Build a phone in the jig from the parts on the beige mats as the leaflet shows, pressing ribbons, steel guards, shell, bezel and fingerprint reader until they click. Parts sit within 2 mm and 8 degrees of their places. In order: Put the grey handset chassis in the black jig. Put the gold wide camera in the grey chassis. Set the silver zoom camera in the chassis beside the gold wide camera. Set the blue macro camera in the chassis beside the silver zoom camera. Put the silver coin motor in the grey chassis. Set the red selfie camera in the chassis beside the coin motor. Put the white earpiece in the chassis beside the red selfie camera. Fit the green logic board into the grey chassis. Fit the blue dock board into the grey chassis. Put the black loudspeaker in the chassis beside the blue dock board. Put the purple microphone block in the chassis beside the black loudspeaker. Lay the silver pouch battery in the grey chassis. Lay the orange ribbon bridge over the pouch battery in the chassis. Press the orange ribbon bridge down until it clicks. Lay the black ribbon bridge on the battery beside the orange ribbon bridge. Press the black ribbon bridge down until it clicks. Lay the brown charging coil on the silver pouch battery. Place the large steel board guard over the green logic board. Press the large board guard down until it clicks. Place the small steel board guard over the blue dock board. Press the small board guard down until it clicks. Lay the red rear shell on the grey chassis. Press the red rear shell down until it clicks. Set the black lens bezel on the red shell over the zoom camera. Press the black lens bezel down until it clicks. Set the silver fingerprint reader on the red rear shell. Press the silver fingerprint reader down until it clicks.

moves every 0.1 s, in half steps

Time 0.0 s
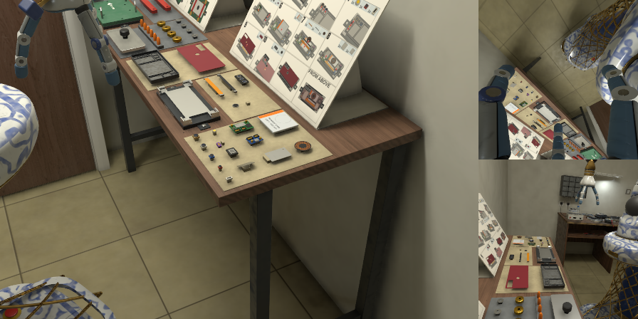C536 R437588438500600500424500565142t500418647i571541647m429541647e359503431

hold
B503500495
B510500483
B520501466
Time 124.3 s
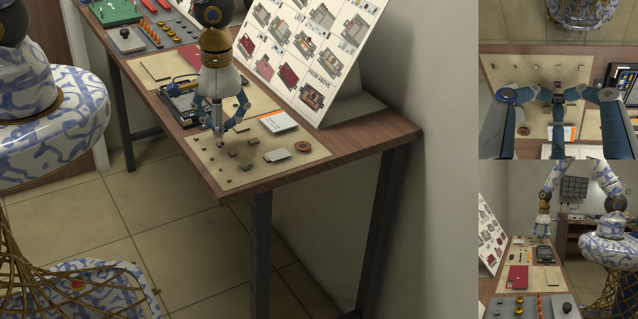C536 R487646479500600499506501600019t500483633i515508633m485509633e443515481

R462498584
R462500584
R467502573
R473504558e484500537
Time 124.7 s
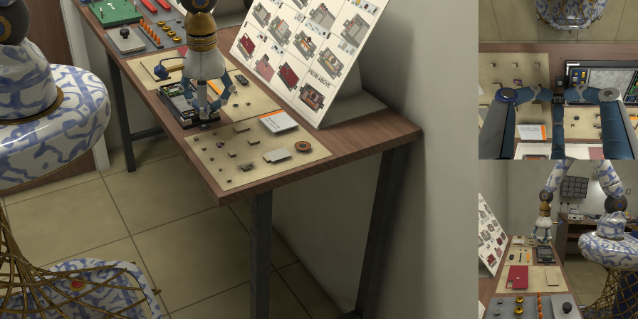C536 R480646495500600499506501600019t500483633i515508633m485509633e439513489

R481506540
R488506523
R495504511
hold
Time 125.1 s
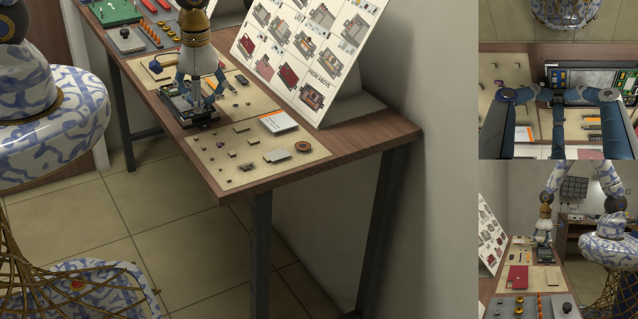C536 R477647501500600499506501600019t500483633i515508633m485509633e437514493

hold
hold
hold
R500504500
R499508502
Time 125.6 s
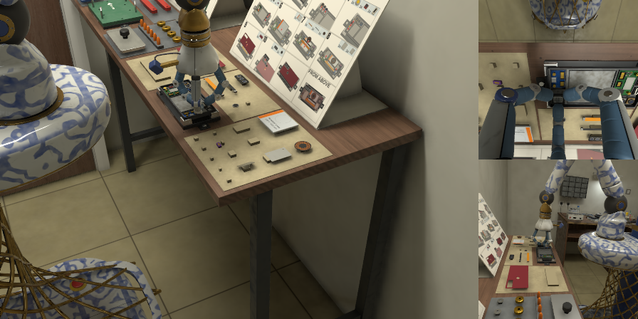C536 R477648501500600499506501600019t500483633i515508633m485509633e438514493

R499510502
R500506500
hold
R500500500
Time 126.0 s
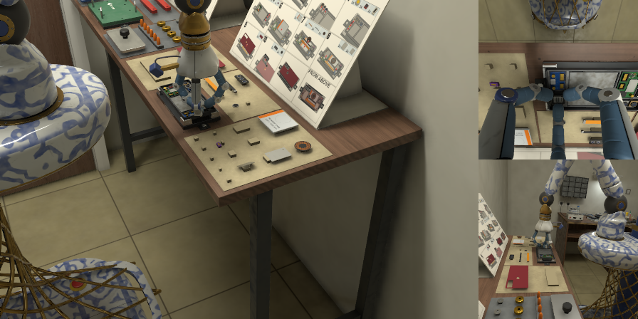C536 R477649502500600499506501600019t500483633i515508633m485509633e439515494

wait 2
Rt500506496i492495494m508495494
Rt500502499i497498498m503498498
Rt500499500i501500500m499500500
Rt500498500i501501500m499501500
Rt500498500i502501500m498501500
Rt500496500i504503500m496502500
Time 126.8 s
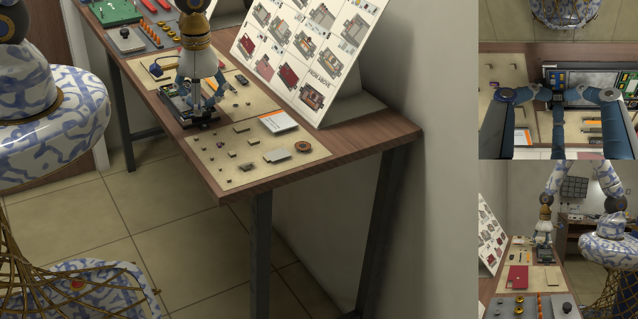C536 R477649502500600499506501600021t500481633i516509633m484509633e439515494

hold
hold
Rm499501500
hold
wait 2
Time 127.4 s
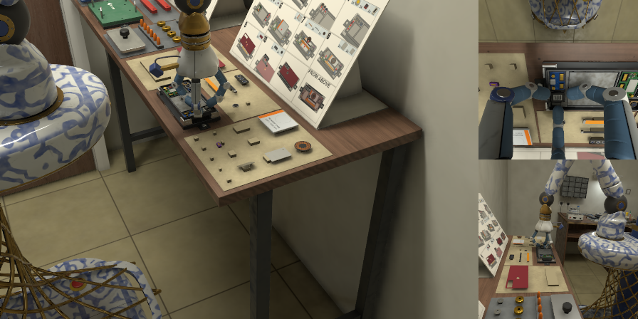C536 R477649502500600499506501600028t500478633i519511633m481511633e439515494

R502492496499508497500
R505484489498516495500
R509482473496522494500
R515486454493528495500t500498500i502501500m498501500
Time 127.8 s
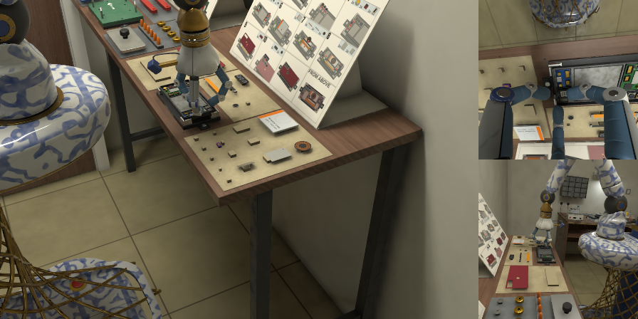C536 R478646498503600497518502598029t500478633i519511633m481511633e436513494

R523490434493530495500t500492500i507504500m493504500
R529494421492530492500t500492500i507504500m493504500
R532500414492530492500t500494500
R530508417492530494500
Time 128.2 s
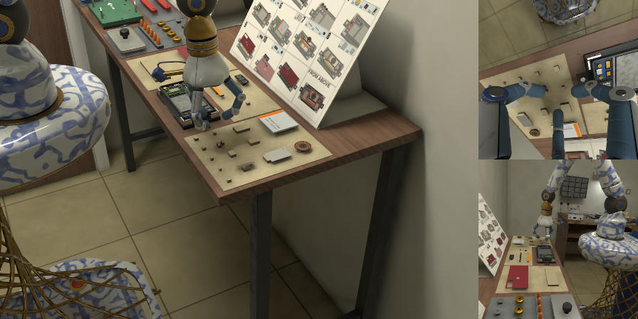C536 R484646481507599491540505592044t500470633i526515633m474515633e437513491

R528514429492532494500
R521520446492530494500
R511524470493526497500
R505522487493520497500
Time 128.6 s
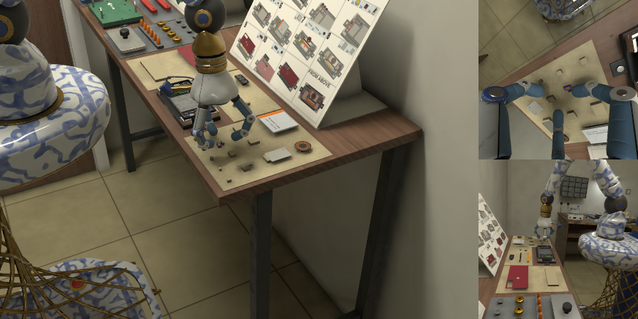C536 R488650471507599485558509581045t500469633i526516633m474515633e443518492

R503514497
hold
hold
hold
hold
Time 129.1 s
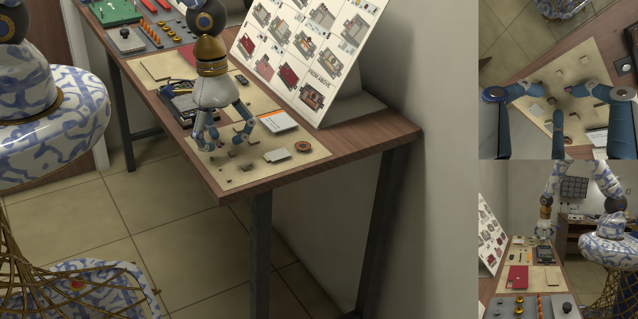C536 R488651471507598483560509580045t500469633i527516633m474515633e445519494

R500502500
R499508502500502500500
R499510502
R500510500
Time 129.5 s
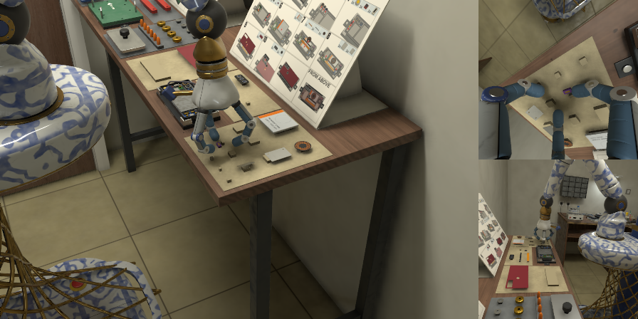C536 R488653471507598483560509579045t500469633i527516633m474515633e446520495

hold
R498504499
hold
R500500500
hold
R501498498
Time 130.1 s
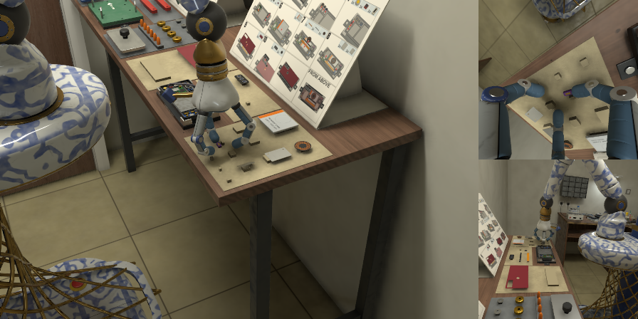C536 R488653471507598483560509579045t500469633i527516633m474515633e446521495

R502500496
R503500493
R504500491
R505498489
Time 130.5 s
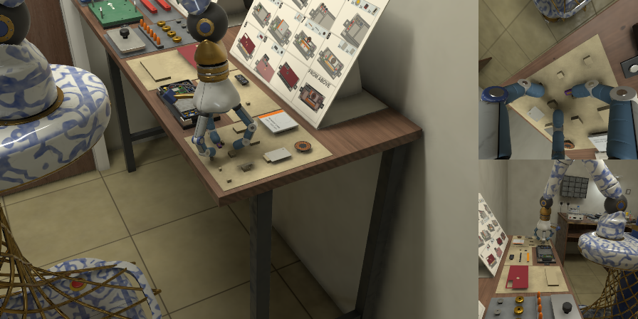C536 R489653470507598483560509579045t500469633i527516633m474515633e447521494

R505498489
R505500489
R503500493
R502500496
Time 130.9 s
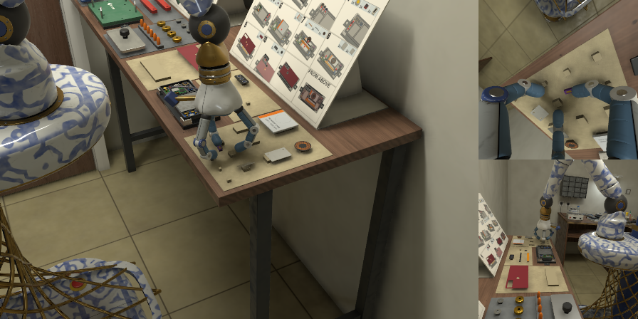C536 R490653468507598483560509579045t500469633i527516633m474515633e448521492

hold
hold
R500492500
R499484502
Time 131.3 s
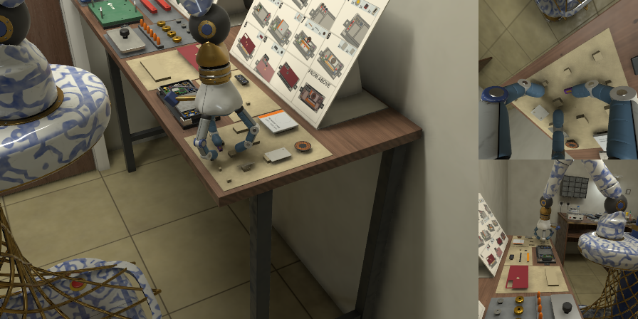C536 R490653468507598483560509579045t500469633i527516633m474515633e447521492

R499482502
R499486502
R500492500
R500496500
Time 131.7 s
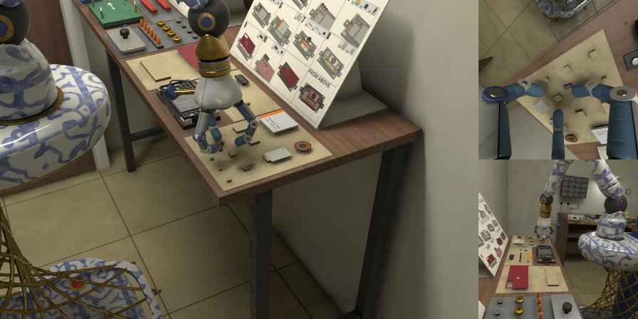C536 R490650468507598483561509579045t500469633i527516633m474515633e445519492

hold
hold
R500496500502490501500
R500490500506482502500
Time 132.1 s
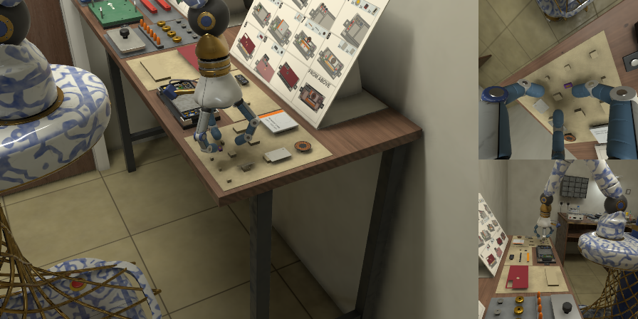C536 R490649468507598484557509582045t500469633i527516633m474515633e445518491

R497484501509474504500
R495482507508468506500t500501500i497498500m503498500
R492492514508466506500t500507500i493495500m508496500
R492504518510466508500t500510500i489494500m511494500
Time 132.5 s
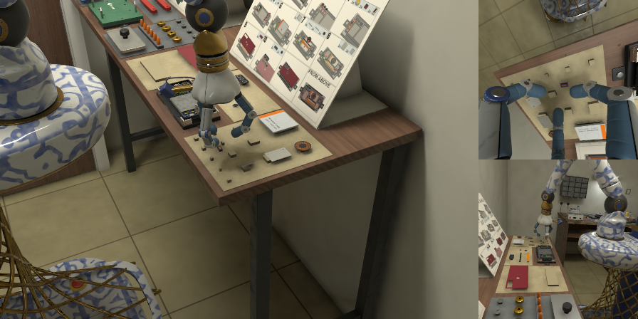C536 R488647470506599492537505593036t500473633i522513633m478513633e443515484

R495514513510466508500t500511500i490494500m510494500
R497520507510468508500t500509500i495497500m505497500
R499518502508472508500t500502500i496498500m503498500
R500512500505478504500t500501500
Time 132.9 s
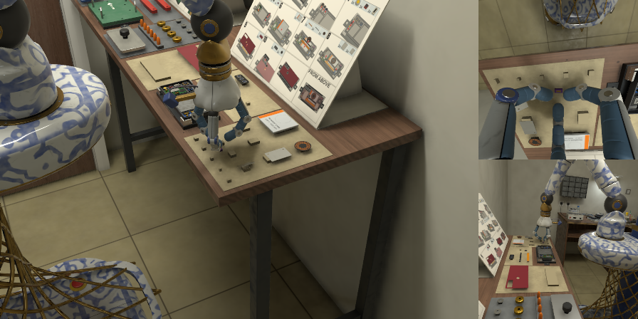C536 R488651472501600498515501599019t500482633i515508633m485509633e446517478

R500506500503488503500t500499500i498499499m502499499
Rt500502498i495497497m505497497
Rt500500499i499500499m501499499
Rt500502499i498499499m502499499
Rt500501501i502501501m498501501
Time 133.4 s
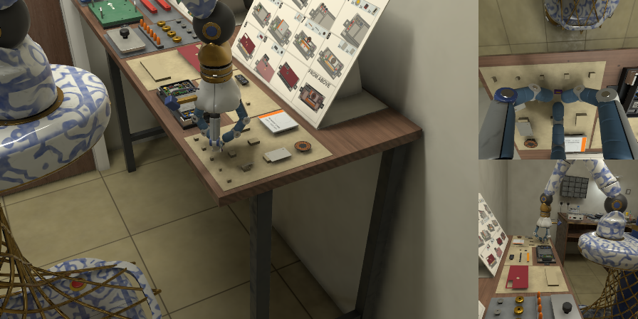C536 R488651472500600499512501599013t500483632i512507631m488507631e447518476

hold
Rt500501501
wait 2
R498504499
R496508498500502500500
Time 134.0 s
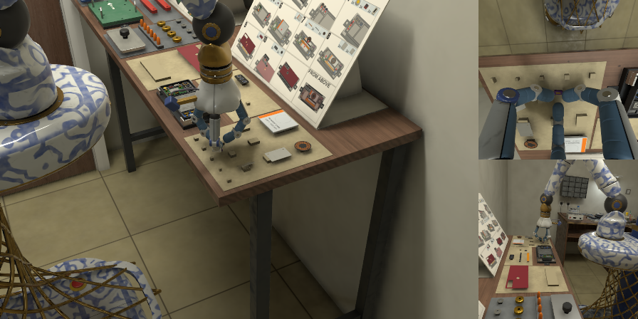C536 R488652472500600499512501599015t500484633i513508632m487508632e447518476

R496512498500504500500
R496512498500506500500
R498510499
R500508500500504500500
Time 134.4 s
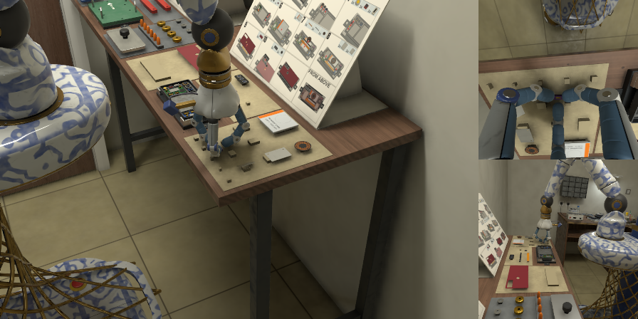C536 R487654472500600499515501599015t500484633i513508632m487508632e449519476

R500504500
hold
hold
Rt500505500i496498500m504498500
hold
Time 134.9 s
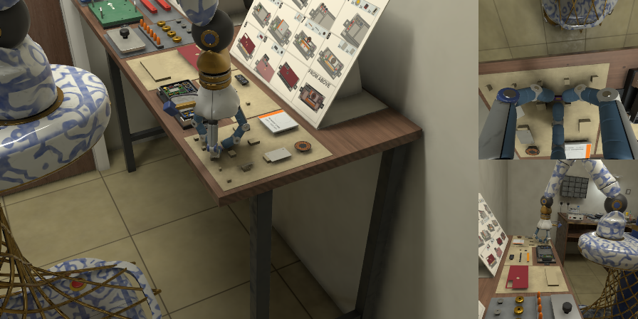C536 R487654472500600499516501599013t500486633i513507632m487507632e449520476

Rt500505500i496498500m504498500
Rt500505500i496497500m504498500
Rt500501499i498499499m502499499
Rt500504496i494496495m506496495
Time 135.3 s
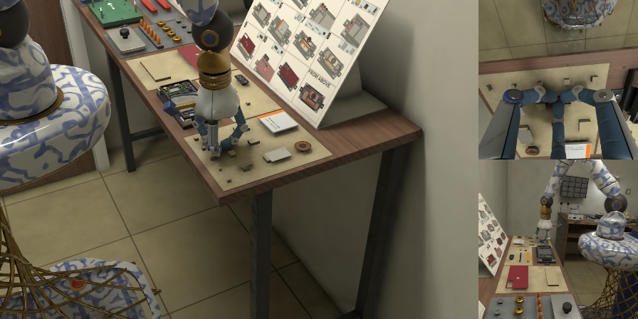C536 R487654472500600499516501599007t500489634i510506634m490506634e449520476

Rt500507493i490494491m510494491
Rt500508494i489494491m511494491
hold
hold
R500494500
